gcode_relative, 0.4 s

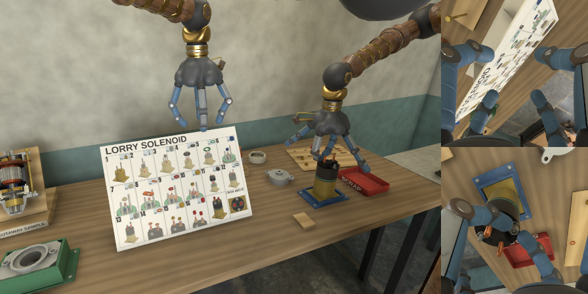R 437 -26 141, -1 2 -100, 43 -90 -2, 16, tips 0 -17 162, 143 0 161, 1 18 162, -141 0 162. L 505 384 319, 0 0 -100, -17 -99 0, 83, tips 0 51 179, 52 0 179, 0 -51 178, -52 0 179. Base. Camera -191 553 569, 86 -28 -43, -32 -95 -3

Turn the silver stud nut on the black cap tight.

T1 G91 G1 X0.3 Y0.0 Z-0.5 A-0.6 B0.0 C-9.9 S0.0
T1 M100 (thumb) 0.0 1.8 -0.9
T1 M100 (middle) 0.3 -2.5 -1.4
T2 G91 G1 X0.0 Y0.0 Z0.0 A0.0 B0.0 C0.0 S83.3
